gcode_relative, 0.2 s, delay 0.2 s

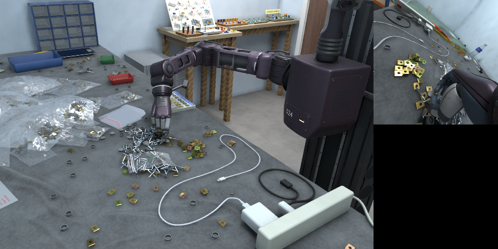R 496 -154 35, -4 1 -100, 32 95 0, 3, tips 14 28 90, 15 50 91, 6 37 62, -8 34 55, -18 33 50. Base. Camera 726 705 512, -29 -84 -45, -95 32 1

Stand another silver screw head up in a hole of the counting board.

G91 G1 X-5.1 Y2.7 Z-15.4 A0.0 B0.0 C0.0 S5.5
